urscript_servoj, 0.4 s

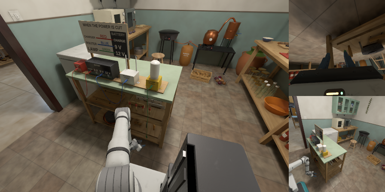R joints 68 99 92 -133 52 15, 109 -468 274, -38 -60 -70, 81 -58 5, 45. Torso joints 328. Base. Head -75 40. Camera -54 68 1369, 20 -74 -64, -97 -26 0
servoj([1.1890, 1.7205, 1.6038, -2.3195, 0.9100, 0.2638])
rq_move(152)
set_torso([0.328])
set_base([0.000, 0.000, 0.0000])
set_head([-1.3079, 0.6996])

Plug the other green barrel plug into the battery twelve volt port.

servoj([1.1748, 1.7294, 1.5652, -2.3709, 0.9015, 0.1781])
set_base([0.000, 0.000, 0.0004])
set_head([-1.3052, 0.6991])
